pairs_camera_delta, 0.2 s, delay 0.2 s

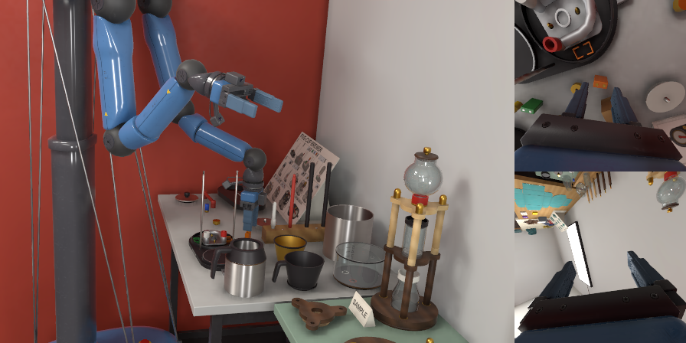R 16 -145 1359, 79 40 -47, 57 -19 80, 94. L -23 175 1985, -7 96 28, 31 -24 92, 43. Base. Camera 781, 7 -96 -28

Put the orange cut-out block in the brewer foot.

L: position x=-3 y=+27 z=+8 rotation rx=-0.4 ry=+0.1 rz=-0.2 | base forward=+0 left=+0 turn_left=+0.0
